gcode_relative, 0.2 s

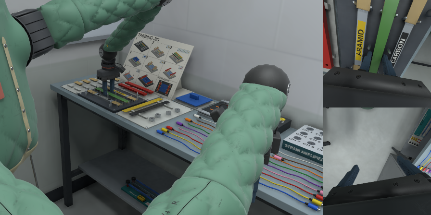R 721 -6 1072, 0 0 -100, 0 100 0, 110. L 87 943 851, 1 -1 -100, -54 -84 0, 31. Base. Camera 636 -672 1500, -15 91 -39, 98 19 5

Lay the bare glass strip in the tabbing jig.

T1 G91 G1 X-0.1 Y0.4 Z0.1
T2 G91 G1 X-0.1 Y0.3 Z2.5 A0.0 B0.0 C0.0 S39.1
